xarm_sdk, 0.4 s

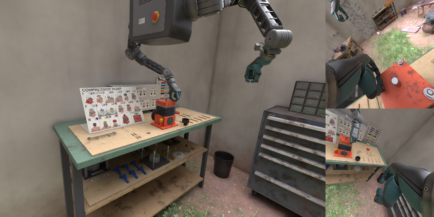R 295 -379 382, 0 1 -100, 65 76 0, 7, tips 17 31 106, 18 62 107, 7 44 74, -10 40 66. L 264 111 197, -1 1 -100, 4 100 1, 2, tips 18 -35 106, 19 -59 107, 7 -45 63, -10 -43 56. Base. Camera -588 -672 425, 67 70 -24, 73 -68 6
right.set_servo_cartesian([294.9, -378.8, 381.7, 179.8, -0.3, 139.6])
right.set_gripper_position(59)
right.move_thumb(17.3, 31.3, 105.9)
right.move_index(18.2, 62.2, 107.3)
right.move_middle(6.6, 43.7, 73.9)
right.move_ring(-9.8, 40.4, 65.7)
left.set_servo_cartesian([263.7, 110.8, 197.1, 179.3, -0.3, 177.4])
left.set_gripper_position(18)
left.move_thumb(18.0, -34.8, 106.2)
left.move_index(18.7, -58.8, 107.4)
left.move_middle(6.6, -44.9, 62.9)
left.move_ring(-9.9, -42.7, 55.5)
base.move(0.0, 0.0, 0.0)

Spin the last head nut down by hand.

right.set_servo_cartesian([295.1, -379.0, 381.9, 179.8, -0.3, 139.6])
right.set_gripper_position(54)
right.move_thumb(17.4, 31.4, 105.9)
right.move_index(18.2, 61.7, 107.2)
right.move_middle(6.6, 43.7, 73.3)
right.move_ring(-9.9, 40.4, 65.8)
left.set_servo_cartesian([263.0, 108.9, 197.0, 179.9, -0.6, 129.7])
left.set_gripper_position(0)
left.move_thumb(18.4, -40.4, 103.8)
left.move_index(19.2, -54.6, 105.1)
left.move_middle(6.6, -45.0, 62.8)
left.move_ring(-9.9, -41.9, 56.2)
base.move(-0.1, 0.0, 0.0)
